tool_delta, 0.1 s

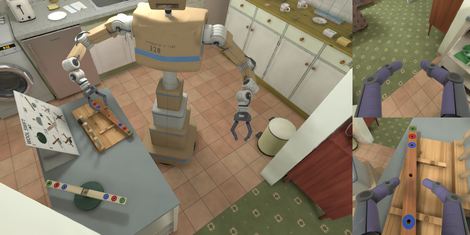R -461 1001 842, 56 68 -47, -64 0 -77, 41, tips 0 -29 146, 0 28 147. L 373 973 595, -6 61 -79, -100 0 7, 32, tips 0 25 146, 0 -24 146. Base. Camera 1100, 1 80 60, 100 -1 0

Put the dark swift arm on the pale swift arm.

R485498508499498500501t500500500i500500500 L500500500500500500492t500496500i500505500 B500500500
